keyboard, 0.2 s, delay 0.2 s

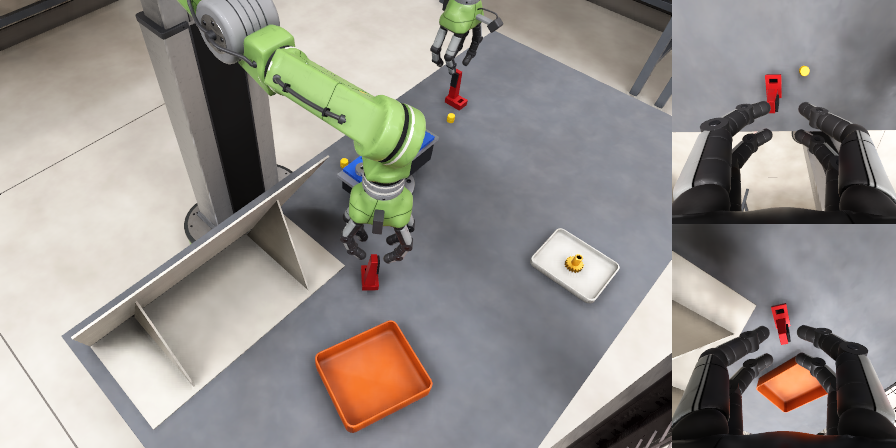R 70 706 491, 0 100 0, 99 0 -16, 30, tips 18 -23 147, 18 23 146, -18 22 147, -18 -22 146. L 266 706 996, 1 100 0, -73 0 -68, 31, tips 18 23 147, 18 -23 147, -18 -22 146, -18 22 146. Base. Camera 828, 0 80 60, 100 -1 0

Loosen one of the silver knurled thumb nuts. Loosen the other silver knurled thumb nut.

R> a4 r8 w31 e18 x1 L> a13 r11 s42 e6 x2
